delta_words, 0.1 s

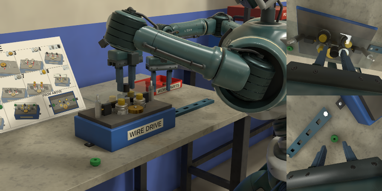R 68 427 1489, -1 100 -1, -96 -1 -29, 46. L -55 357 1264, 0 100 -1, 70 0 72, 38. Base. Camera 514, 0 29 96, 100 0 0

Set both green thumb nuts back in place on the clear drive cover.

L up 11 near 1 tipaway 0 B500500500
